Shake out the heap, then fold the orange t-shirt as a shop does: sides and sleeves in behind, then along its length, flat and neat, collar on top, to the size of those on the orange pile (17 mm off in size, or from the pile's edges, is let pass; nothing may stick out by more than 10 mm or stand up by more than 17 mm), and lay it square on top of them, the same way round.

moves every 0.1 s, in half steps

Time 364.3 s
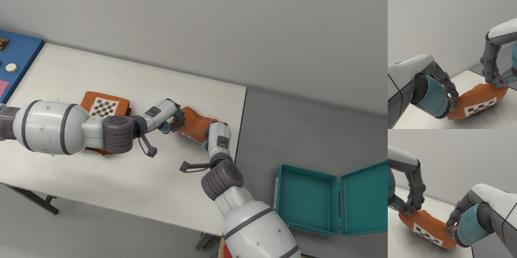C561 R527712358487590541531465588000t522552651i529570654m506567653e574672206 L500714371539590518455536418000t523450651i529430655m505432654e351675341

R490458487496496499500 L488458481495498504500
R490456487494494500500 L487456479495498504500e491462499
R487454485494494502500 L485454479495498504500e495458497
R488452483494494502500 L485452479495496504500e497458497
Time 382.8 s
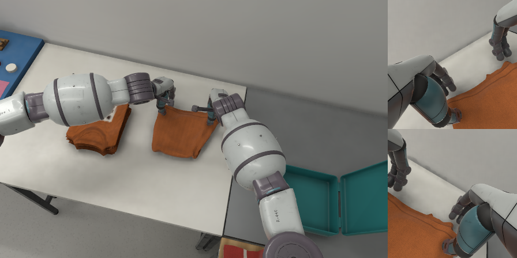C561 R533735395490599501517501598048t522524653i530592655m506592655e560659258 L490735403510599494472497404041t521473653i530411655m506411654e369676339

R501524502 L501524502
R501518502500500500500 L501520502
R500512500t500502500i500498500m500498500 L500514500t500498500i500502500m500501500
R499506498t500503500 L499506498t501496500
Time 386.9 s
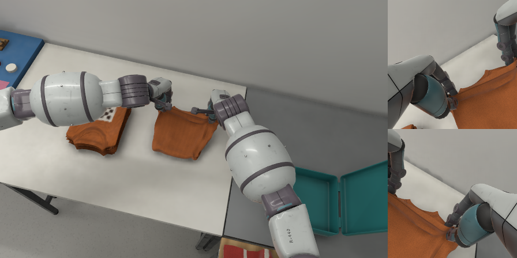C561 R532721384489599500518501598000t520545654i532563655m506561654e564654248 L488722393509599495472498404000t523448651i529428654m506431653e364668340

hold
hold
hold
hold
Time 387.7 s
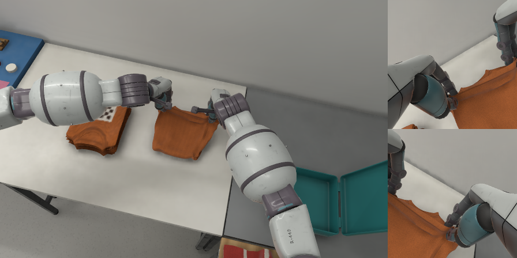C561 R532720384489599500518502598000t520545654i533563655m506561654e564654247 L488721393509599495472498404000t523448651i529428654m506431653e364668340

hold
hold
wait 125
R497482484 L497482482502500499500
R494464466502500499500 L493464464
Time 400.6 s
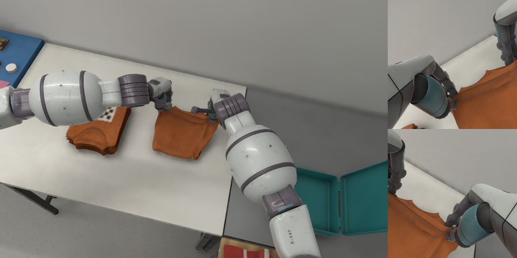C561 R532719383489599500517502598000t520545654i533562655m506561655e564654246 L488720391509599495472498404000t523448651i529428654m506431653e363667340

R493452456e515498455 L492452454502500499500
R491452452502500499500e515502455 L491452450502500499500
R491460452502500499500e515502453 L491458450502500499500
R491466452e514504452 L491466450502500499500
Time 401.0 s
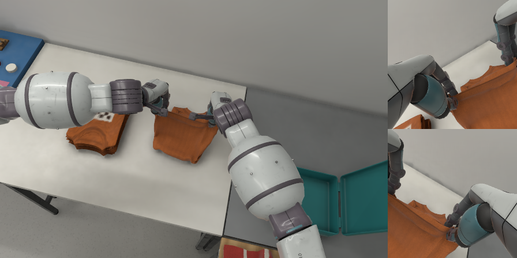C561 R530709373490599503518499598000t520545654i533562655m506561655e568654236 L486710381511599498472501404000t523448651i529428654m506431653e358661339

R490472449502500499500 L492472446e489472497
R490476442 L490476442503500501500
R489478438503500501500 L489478438
R489482437 L488484435502500499500
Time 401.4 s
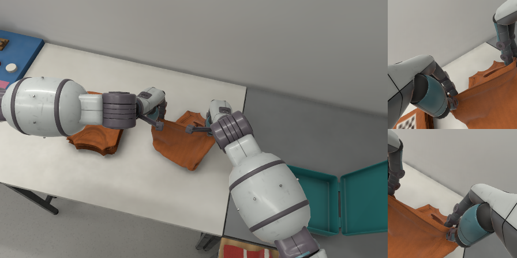C561 R528704361491599505518497598000t520545654i533562655m506561655e571656225 L484705369511599500472503404000t523448650i529428654m506431653e355657339

R489488437500500500500 L486488435e489482497
R487494437500500500500 L486492435500500500500
R487498437502500499500 L488498435501500502500
R488506435 L488506435503500501500
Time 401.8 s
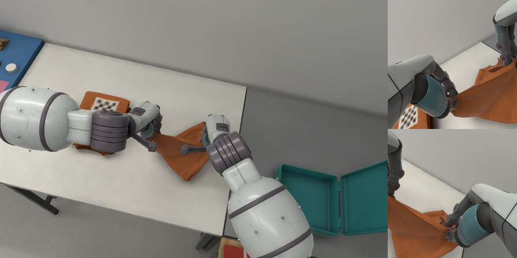C561 R525702347491599507518495598000t520545654i533562655m506561655e573662212 L481703354512599502472505404000t523448650i529428654m506431653e352654339

R488512435501500502500 L488514435e497492499
R488516435503500501500 L488518435500500500500
R489518438 L489518437502500499500
R489520443500500500500 L490520440
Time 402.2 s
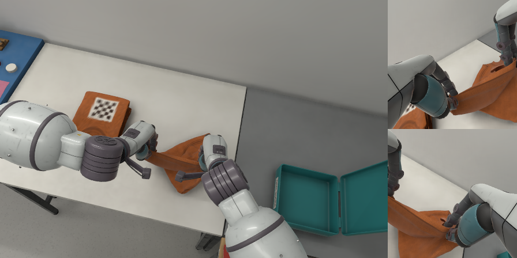C561 R523705333491599509519492598000t520545654i533563655m506562655e574670199 L479706340513599504473508404000t523448650i529428654m506431653e352654339

R490524447500500500500 L490524447501498502500e511504501
R491528450502500499500 L491528450503498501500e513502500
R492530454 L492530454e511504501
R491532459 L493534456e513508500
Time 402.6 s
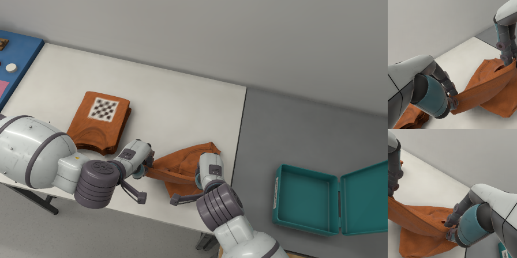C561 R521711322492599511519491598000t520545654i533563655m506562655e573679189 L477712329513599506474509404000t523448650i529428654m506431653e354655339

R493536463500500500500 L492538461500500500500
R494536466502500499500 L496536466502500499500
R495540470 L497540470
R497536476503500501500 L498536473502500499500
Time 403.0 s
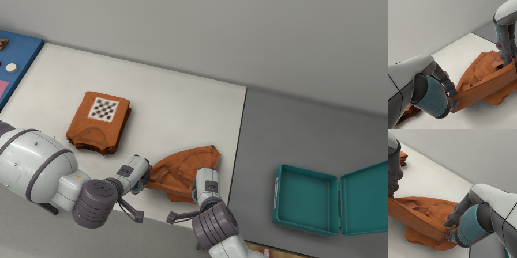C561 R520718315492599512519490598000t520545654i533563655m506562655e572685180 L476719322513599507474510404000t523448650i529428654m506431653e357659339

R497538478 L495538478502500499500e511518503
R497538478502500499500e491522471 L495538478e511516503
R499534484 L498534482503500501500e513514502
R498528486 L500526485e513510500
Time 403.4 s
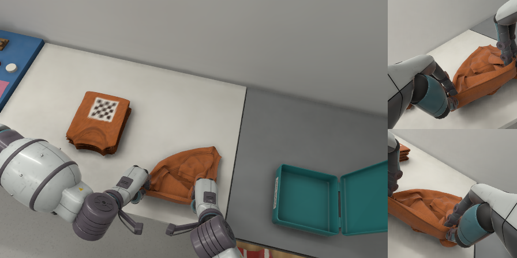C561 R519727310492599514519488597000t520545654i533563655m506562655e570689174 L475728317514599509474512404000t523448650i529428654m506431653e360663340

R498518492 L499520490
R499506498
hold
hold
hold
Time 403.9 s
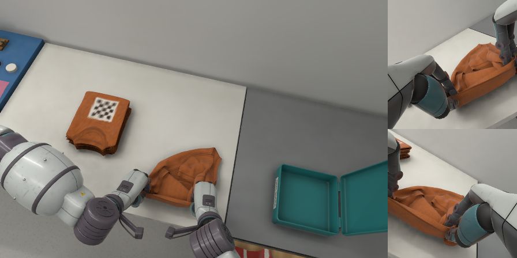C561 R519729309492599513519488597000t520545654i533563655m506562655e569690173 L475730316513599509474512404000t523448650i529428654m506431653e361664340

hold
hold
hold
R500502500
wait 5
Rt505529489
R499502498 L499504498502500499500
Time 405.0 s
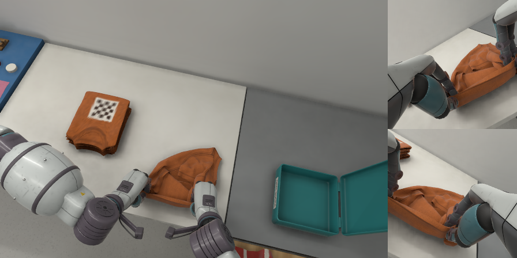C561 R519730309492599513519488597000t520545654i533563655m506562655e569690172 L475730316513599509474512404000t523448650i529428654m506431653e361664340

R498508494 L498512492504500499500
R498514488 L496520487508500498500
R498516486 L497524484510498497500
R497518484 L497524484510498497500
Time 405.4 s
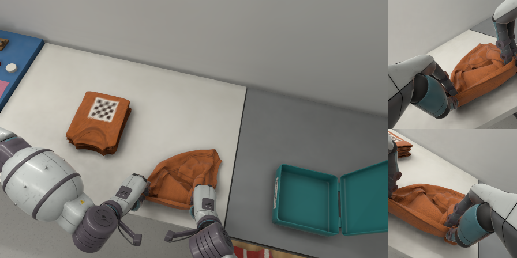C561 R519732308492599514519488597000t520545654i533563655m506562655e569691170 L474733314514598513474516405000t523447650i529428654m506431653e363666340

R497518484 L497524484508500498500e518508498
R498516486 L497522484508500498500e518506498
R497514490 L498518488506498498500e516506499
R498510492t504526490i496486493m500492495 L498512492504500499500
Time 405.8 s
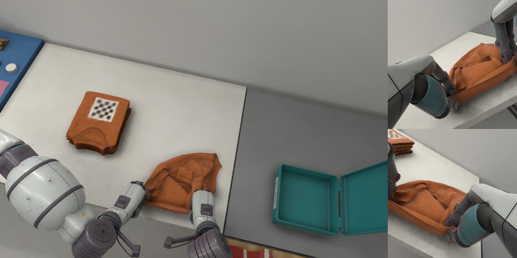C561 R518735305492599514519488597000t519545654i533563655m506562655e567693167 L474738311516597519475523406000t523447650i529428654m506431653e367668339

R500504494t503516495i497494497m500498498 L499506496502500499500
R500500494t503506498i498502499m500504499
R498500492498500501500t503498500i499508500m501509500
R498500492t503501500i499504499m500506500
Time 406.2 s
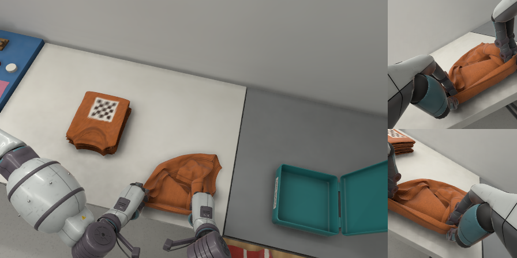C561 R518736303492599513519489598001t519546653i530568655m506567654e567694165 L474739310517596520475524406000t523447650i529428654m506431653e367668339

R500498492498500501500t503497500i499505499m500508500
R500498492t502498500m500503500
R498498494498498501500t502494500i500507500m500505500
R498500494t500497500i500503500m500502500
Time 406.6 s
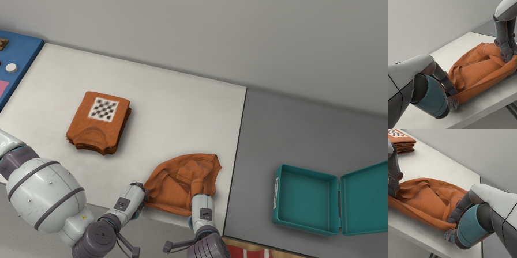C561 R518736301492599512519490598011t522543653i529574654m506573654e566695164 L474739310517596520475524406000t523447650i529428654m506431653e367668339

R499500496496500501500t499495500i500505500m500505500
R499496498t499497500i500502500m500503500
R503488501t499494500i500505500m500506500
R504480505497500499500t500497500i500502500m500503500
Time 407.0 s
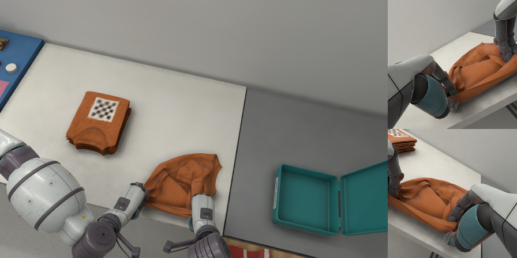C561 R518735301491599510519491598020t521538653i530579654m506578654e566695164 L474739310517596520475524406000t523447650i529428654m506431653e367668339

R504472507496500499500t500495500i500505500m500505500
R505464509496500499500t500497500i500502500m500502500
R507458510496500499500t500495500i500505500m500505500
R509456510t500497500i500502500m500503500
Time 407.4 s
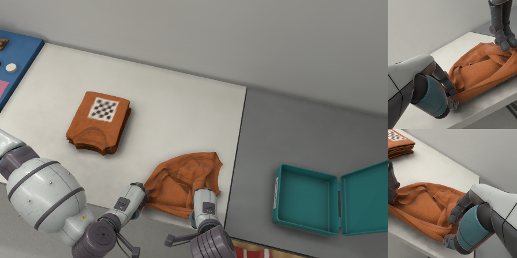C561 R519727302492599507519494598030t521533653i530583654m506583654e568692169 L474739310517596520475524406000t523447650i529428654m506431653e367668339

R507460510497498499500t500495500i500505500m500505500
R507464508497498499500t500497500i500502500m500502500
R505470509496500499500t500495500i500505500m500505500
R504480505t500493500i500507500m500506500
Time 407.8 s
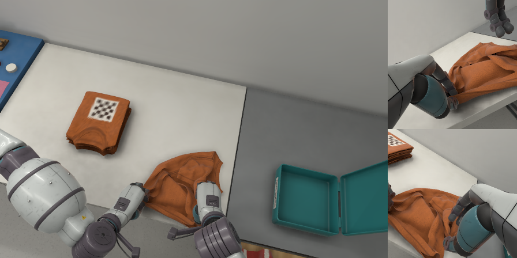C561 R520720304492600506518496598038t521529653i530587654m506587654e570690173 L474739310517596520475524406000t523447650i529428654m506431653e367668339

R501490502
hold
hold
R500502500
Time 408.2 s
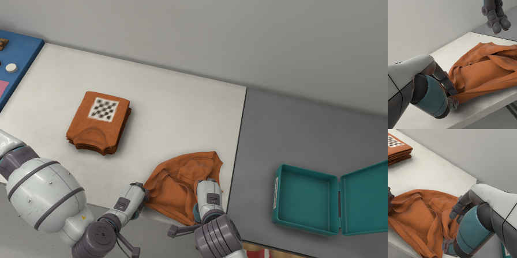C561 R520718304492600505518497598050t521523653i530593654m506593654e570689174 L474739310517596520475524406000t523447650i529428654m506431653e367668339

hold
hold
R500502500 L500502500
hold
L501502502
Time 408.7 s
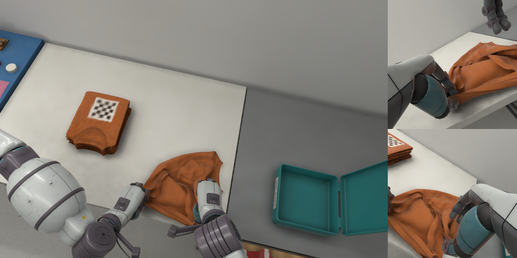C561 R520718304492600505518497598050t521523653i530593654m506593654e570689174 L474739310517596520475524406000t523447650i529428654m506431653e367668339

hold
hold
R504502511t500498500i500501500m500502500
R508506520499498498500
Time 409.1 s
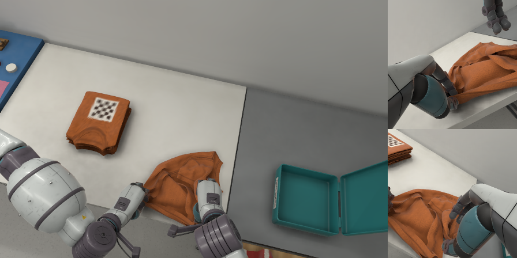C561 R521718305492600505518497598051t521522653i530594654m506593654e570689175 L474739311517596520475524406000t523447650i529428654m506431653e367669339

R513508527t500495500i500505500m500505500
R515508533499498498500t500499500i500502500m500502500
R516508537t501496500i500504500m500504500
R516510539501498496500t501499500i500501500m500501500
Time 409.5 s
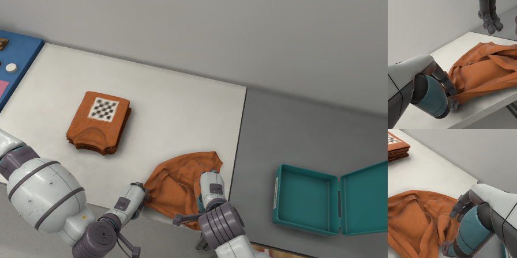C561 R524720312493600504516497599058t521519653i530597654m506597654e572685180 L474739311517596520476524406000t523447650i529428654m506431653e367669339

R517510543501498496500t500495500i500504500m500504500
R518512545499498496500t500499500i500501500m500501500
R520512544499498496500t500496500i500504500m500504500
R520510544501498496500t500499500i500501500m500501500
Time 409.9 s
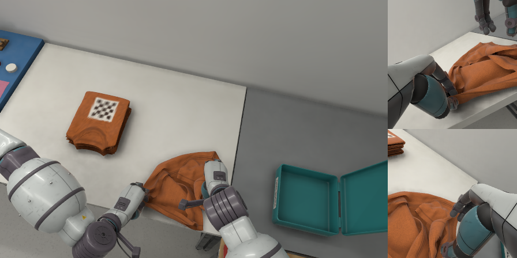C561 R527722320496600503515498599063t521516653i530600654m506600654e573679189 L474739311517596520476524406000t523447650i529428654m506431653e367668339

R519512542501498496500t500495500i500504500m500504500
R517512541t500499500i500501500m500501500
R516514537499498498500t500496500i500504500m500504500
R515514533499498496500t500499500i500501500m500501500
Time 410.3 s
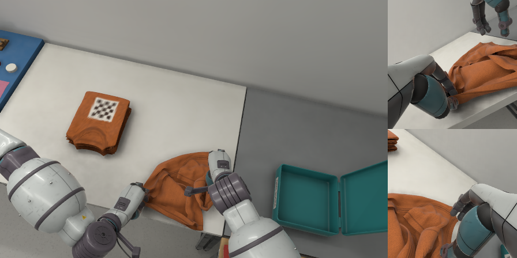C561 R532725330498600502513498599070t521513653i530603654m506603654e574675197 L474739311517596520476524406000t523447650i529428654m506431653e367668339

R511514530t500496500i500504500m500504500
R510516524501498497500t500499500i500501500m500501500
R507516517t500496500i500504500m500504500
R505516509t500493500i500506500m500506500
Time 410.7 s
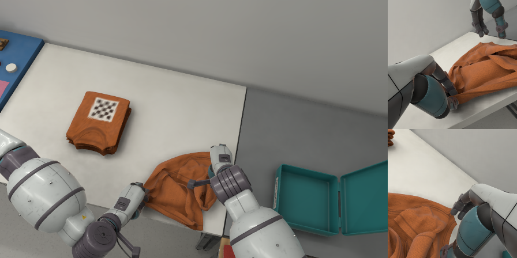C561 R534728336500600501512499599075t521511653i530606654m505606654e574672202 L474739311517596520476524406000t523447650i529428654m506431653e367669339

R503518503t500490500i500509500m500510500
R500522500t500489500i500511500m500511500
R500528500t500489500i500509500m500511500
R500532500t500492500i500507500m500508500
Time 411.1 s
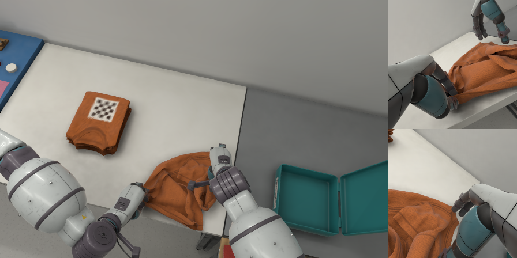C561 R534733336500600502512498599101t521497653i530618654m505619654e574672202 L474739311517596520475524406000t523447650i529428654m506431653e367669339

R500532500i500505500
R500528500
R500524500
R500518500
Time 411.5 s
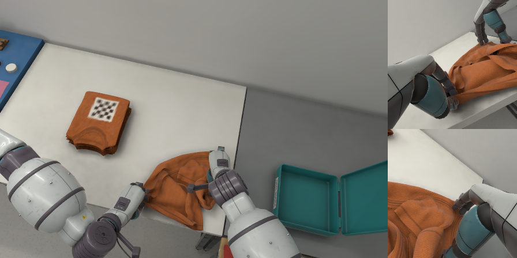C561 R534740336500600502511498599110t521493653i530624654m505623654e574673203 L474739311517596520475524406000t523447650i529428654m506431653e367669339

R500510500
Rt501500500
hold
hold
R502506506500496500500
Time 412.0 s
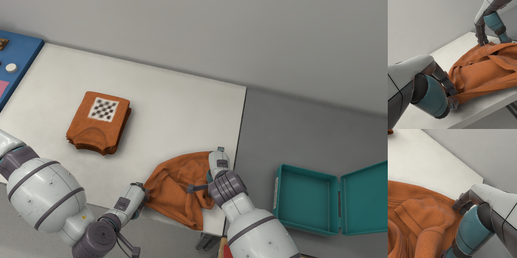C561 R534740337500600502511498599111t521492653i530624654m505623654e574673203 L474739311517596520475524406000t523447650i529428654m506431653e367669339

R502506514500490500500i500499501 L500500500
R504506520500486500500m501500500
R505508524500484500500e502498520
R507508529500482500500t501502501e501494525
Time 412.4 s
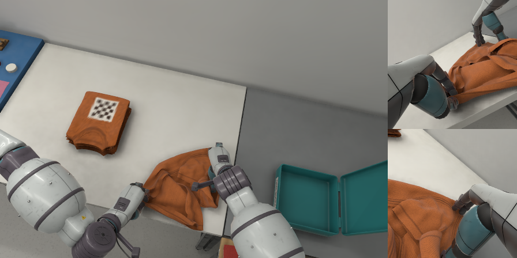C561 R535740341500600503500497600112t522491653i530623655m506623654e574671206 L474739310517596520475524406000t523447650i529428654m506431653e367669339

R506506532500480500500t500502501e501492529
R507508536498478501500t500503501
R507508536498476501500
R507508536500476500500i500501499m500499500
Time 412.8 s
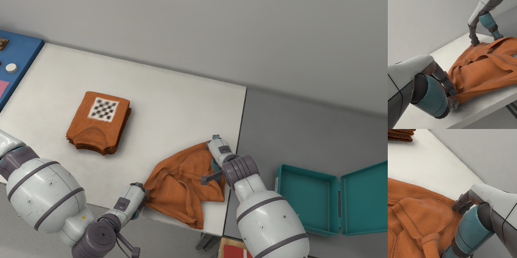C561 R536740348500600502483498599111t522492653i530622655m506623654e574669213 L474739310517596520476524406000t523447650i529428654m506431653e367668339

R507508536500476500500t499505501i500499500m500498500
R504508534500478500500t499506501i500498500m500497500
R501508535500478500500
R497508539500476500500t500503500
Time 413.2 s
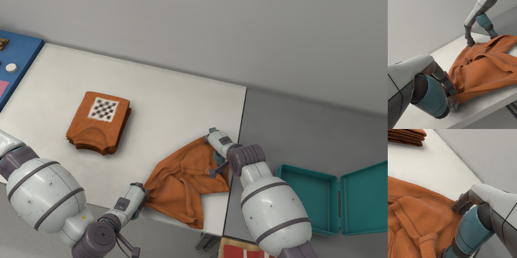C561 R536740356500600502467498594105t522495654i530620655m506620654e573666221 L474739310517596520476524406000t523447650i529428654m506431653e367668339

R496508541500476500500
R494508540500476500500t500501500i500501500
R493508538500474500500
R491508538500474500500
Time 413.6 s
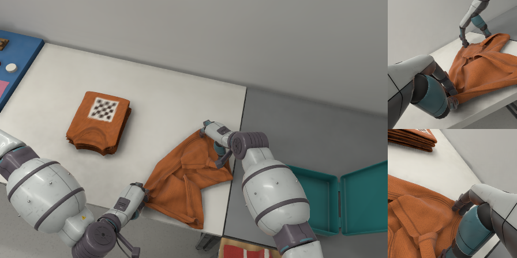C561 R534740364499600502450498586106t522494653i530621655m506620654e571664232 L474739310517596520476524406000t523447650i529428654m506431653e367668339

R489508539500476500500t500501500
R487508540500476500500
R485508540500474500500
R483508539498474501500
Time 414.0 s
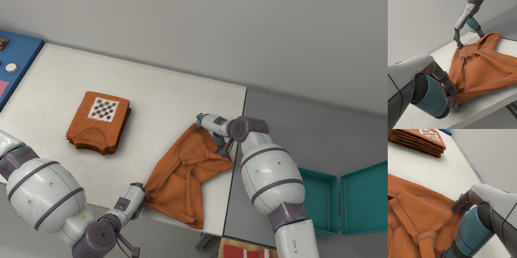C561 R531740372499600502434498575107t522493653i530621655m506620654e567665243 L474739310517596520476524406000t523447650i529428654m506430653e367668339

R481508539498474501500
R480508538500476500500e479518555
R478508536500476500500
R479508534500476500500
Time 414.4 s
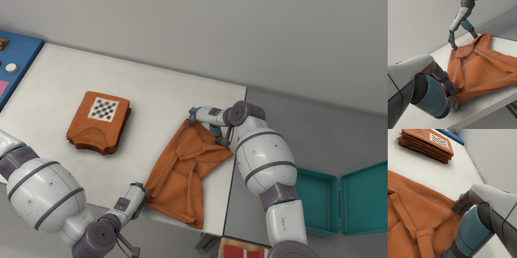C561 R528740379498600501423498564107t522493653i530621655m506620654e563667255 L474739310517596520475524406000t523447650i529428654m506430653e367669339

R477508532499478498500
R477508528499480498500
R477508526500478500500t499501500
R476508524500478500500
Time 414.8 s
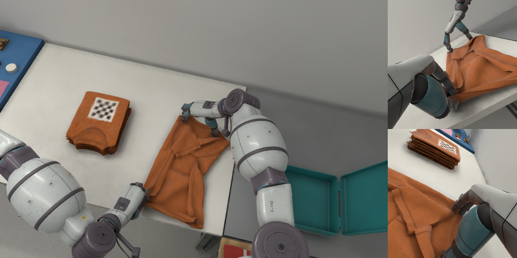C561 R523740385498600501414498551107t522493653i530621655m506620654e558669265 L474739310517596520476524406000t523447650i529428654m506430653e367669339

R474508525500480500500
R474508525499480498500
R476508524499480498500
R476508522500482500500
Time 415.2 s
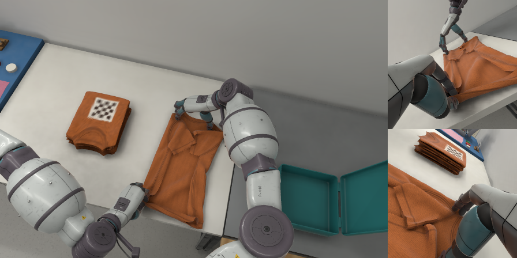C561 R517740391498600501407498536108t522493653i530621655m506620654e552670274 L474739310517596520476524406000t523447650i529428654m506430653e367669339

R477506520500484500500
R478506517499484498500
R480508517499486498500
R483506514500490500500
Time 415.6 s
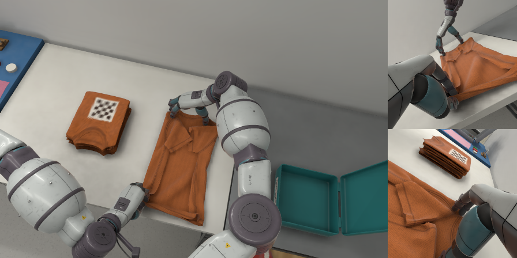C561 R513740394498600501404498527108t522493653i530621655m506620654e546671281 L474739311517596520475524406000t523447650i529428654m506430653e367669339

R488506510498492501500
R494508506
hold
hold
hold
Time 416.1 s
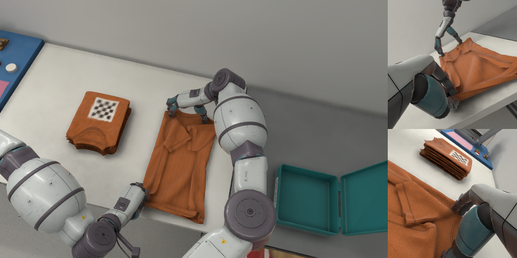C561 R511741395498600500403498523108t522493653i530621655m506620654e544672284 L474739310517596520475524406000t523447650i529428654m506430653e367669339

hold
L500502500
L499500496
L498500494
L499500496
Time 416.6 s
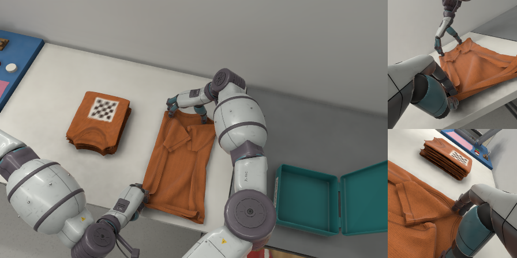C561 R511740395498600500403498523108t522493653i530621655m506620654e544672284 L473739310517596520475524406000t523447650i529428654m506430653e367669339

L499500496
L498500494t501484494i500515494
L498500494498500501500t501487495i500513495m500503499
L500500494t501488496i500512496
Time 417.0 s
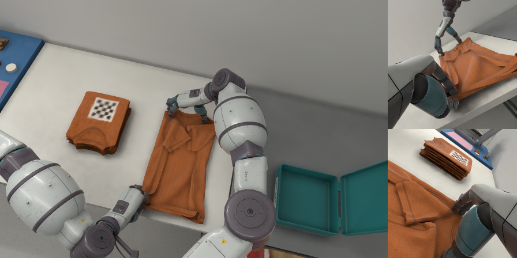C561 R511741395498600500403498523108t522493653i530621655m506620654e544672284 L473739308517597520475524406000t523447651i530428654m506430653e368669339

L498500494494502502500t500494498i500509497m500501500
L498498494492502502500t499503501i500503499m500499501
L499498496492502502500t499513502i500495500m500494501
L501500496492502502500t499510502i500498500m500498500
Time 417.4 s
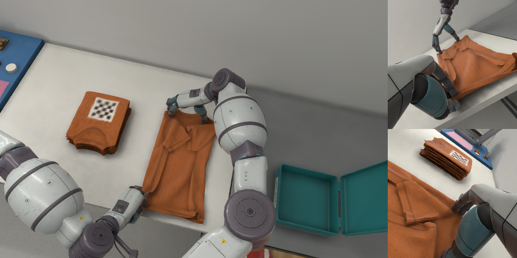C561 R511741395498600500403498523108t522493653i530621655m506620654e544672284 L473739307515598515474519405009t522455652i530427654m505426654e367670339

L498500494490502503500t499511501i500494501m501495500e490496501
L498498492492502502500t500508500i500494500m500494500
L499498490492502502500t500505500i500495500
L498500488492504502500t500501500i500499500m500499500
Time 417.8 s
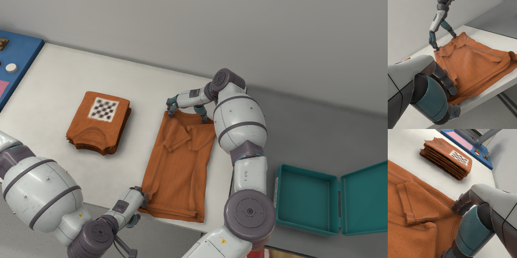C561 R511741395498600500403498523108t522493653i530621655m506620654e544672284 L472738304514599509472512405023t521464653i530420654m506420654e365669340

L498500486493504504500t500501500i500499500m500499500
L497498484495502504500
L498498482495504504500
L498498480494504502500
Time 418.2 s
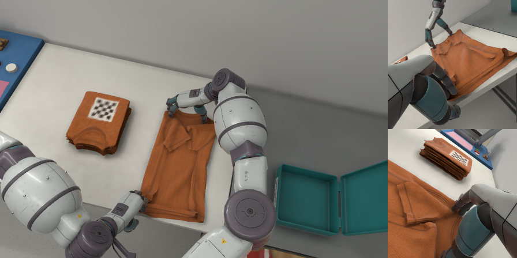C561 R511741395498600500403498523108t522493653i530621655m506620654e544671284 L472738300511599505469508405024t521464653i530420654m506420654e366670340

L498498482494504502500e502494499
L500498485495506504500t500501500i500499500m500499500
L501496489495506504500
L502494493497506503500
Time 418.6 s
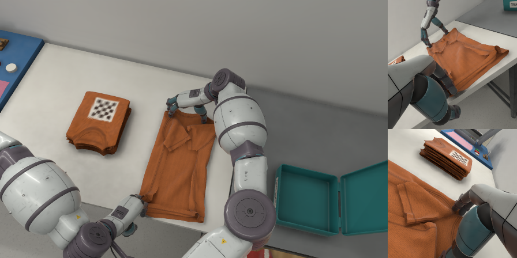C561 R511741395498600500403498523108t522493653i530621655m506620654e544671284 L471737297510600501466504406026t521465653i530419654m506419654e366669339

L504488499499510503500
L506482500500514500500t500501500i500499500m500499500
L507472502501518502500
L509466503501522502500t500502500i500498500m500499500
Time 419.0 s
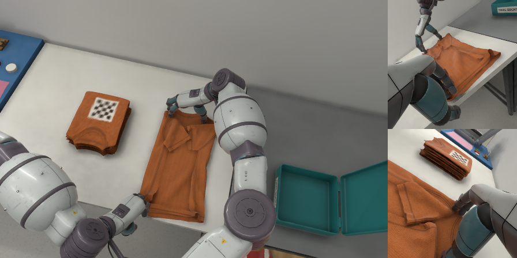C561 R511741395498600500403498523108t522493653i530621655m506620654e544671284 L472733296508600500456504410027t521466653i530418654m506418654e364666339

L509462503501524502500m500499500
L509462503501524502500e479470498
L509466503501520502500e479472500
L508474504500516500500e483484499
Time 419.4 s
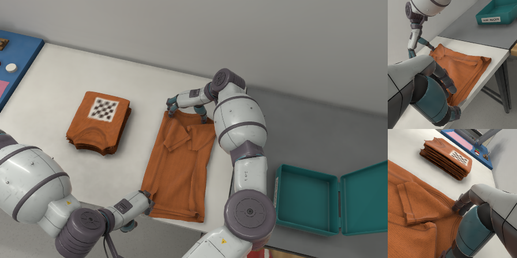C561 R511741395498600500403498523108t521493653i530621655m506620654e544672284 L475724297506600500440504420030t521467653i530417654m506417654e360660339

L505486503
L501496502500502500500
hold
hold
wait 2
